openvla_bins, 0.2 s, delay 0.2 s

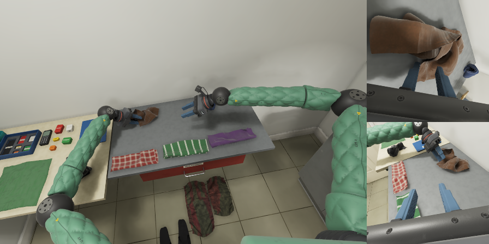R 4 -53 973, -83 32 45, 5 -76 65, 45. L -284 -11 1175, 66 16 73, 56 -76 -33, 33. Base. Camera 1645, -7 -65 -75

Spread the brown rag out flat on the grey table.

128 128 128 128 128 128 104 129 128 128 125 124 133 76 128 128 128
